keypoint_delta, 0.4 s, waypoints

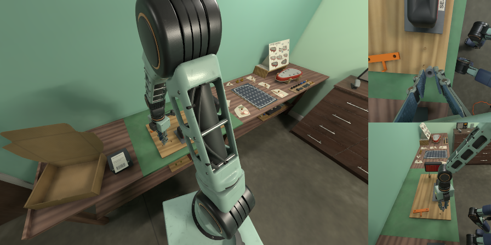R -122 589 411, 0 100 1, 76 1 -64, 23. Base. Camera 698, 0 74 68, 100 0 0

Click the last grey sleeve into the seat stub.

R598437583511500490491500507 B500500500
